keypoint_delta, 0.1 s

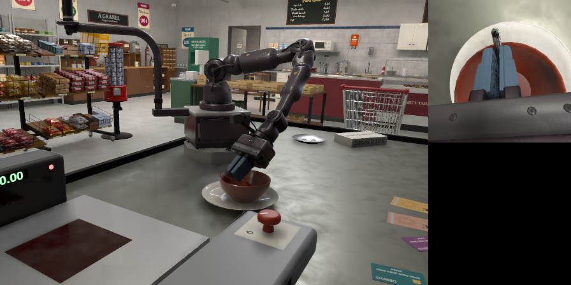R 63 289 825, -60 64 -48, -62 0 78, 5. Camera 360, 1 25 97, 100 -3 0

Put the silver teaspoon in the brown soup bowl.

R500505500496499504502499496
